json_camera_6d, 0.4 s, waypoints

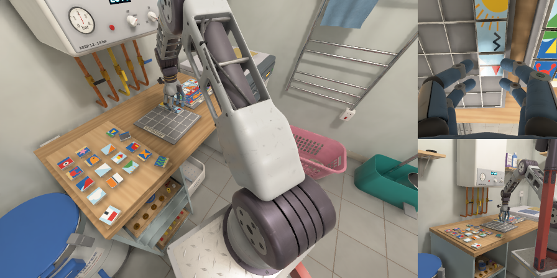R -176 -176 815, 0 66 75, 52 -64 56, 41, tips 18 -29 147, 18 28 147, -18 28 147, -18 -29 147. Base. Camera 1345, 0 -66 -75
{"arm": {"position": [-0.176, -0.176, 0.815], "rotation": [-0.855, -0.386, 0.346, 0.518, -0.643, 0.564], "gripper": 0.041, "thumb": [0.018, -0.029, 0.147], "index": [0.018, 0.028, 0.147], "middle": [-0.018, 0.028, 0.147], "ring": [-0.018, -0.029, 0.147]}, "base": [0.000, 0.000, 0.000]}

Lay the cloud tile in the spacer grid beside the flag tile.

{"arm": {"position": [-0.243, -0.078, 0.705], "rotation": [-0.851, -0.392, 0.350, 0.525, -0.641, 0.560], "gripper": 0.042, "thumb": [0.018, -0.029, 0.146], "index": [0.018, 0.029, 0.146], "middle": [-0.018, 0.029, 0.147], "ring": [-0.018, -0.029, 0.147]}, "base": [0.000, 0.000, 0.000]}
